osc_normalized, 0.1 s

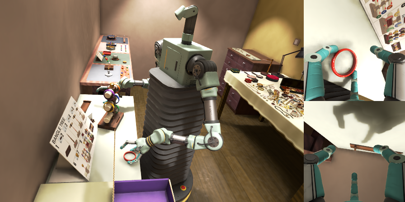R 394 -470 88, 62 -45 -64, 71 67 21, 104, tips 0 -60 147, 52 30 147, -52 30 147. L 417 154 34, 64 -37 -67, 58 -34 74, 90, tips 0 52 147, 47 -27 147, -46 -27 147. Base. Camera 768 931 890, -45 -74 -49, -88 46 11

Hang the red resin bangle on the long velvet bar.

[0.000, 0.000, 0.000, 0.000, 0.000, 0.000, -0.46, 0.000, 0.000, 0.000, 0.000, 0.000, 0.000, 0.000, 0.000, 0.000, 0.000, -0.001, -0.004, 0.000, 0.000, 0.000, -0.22, 0.000, 0.000, 0.000, -0.008, 0.003, 0.000, 0.008, 0.007, 0.000, 0.000, 0.000, 0.000]
